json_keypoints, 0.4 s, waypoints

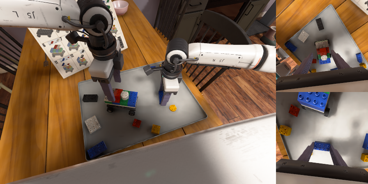R 405 -203 782, 0 0 -100, 97 -24 0, 62. L 419 2 902, 0 0 -100, 91 -40 0, 76. Base. Head -14 57. Camera 138 -17 1290, 53 -13 -84, -24 -97 0
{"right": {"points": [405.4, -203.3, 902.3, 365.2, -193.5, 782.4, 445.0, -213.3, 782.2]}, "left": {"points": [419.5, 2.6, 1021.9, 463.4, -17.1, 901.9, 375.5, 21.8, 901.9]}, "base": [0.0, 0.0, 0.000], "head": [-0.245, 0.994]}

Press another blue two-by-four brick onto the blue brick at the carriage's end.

{"right": {"points": [404.3, -183.4, 946.5, 369.3, -173.6, 826.5, 439.0, -192.9, 826.4]}, "left": {"points": [366.4, 36.9, 1031.4, 404.4, 6.8, 911.5, 328.9, 66.5, 911.2]}, "base": [-0.1, 0.0, 0.000]}
